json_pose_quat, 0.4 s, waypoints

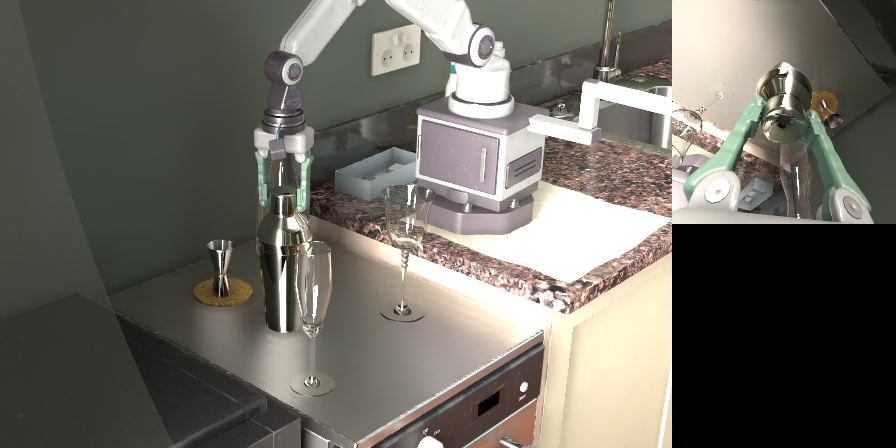R 499 -62 232, 0 0 -100, 33 -94 0, 48. Camera 1738 1025 899, -72 -57 -40, -62 78 1
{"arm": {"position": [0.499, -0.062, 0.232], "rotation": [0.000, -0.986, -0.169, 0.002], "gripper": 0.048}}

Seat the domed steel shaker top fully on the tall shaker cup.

{"arm": {"position": [0.498, -0.061, 0.227], "gripper": 0.038}}
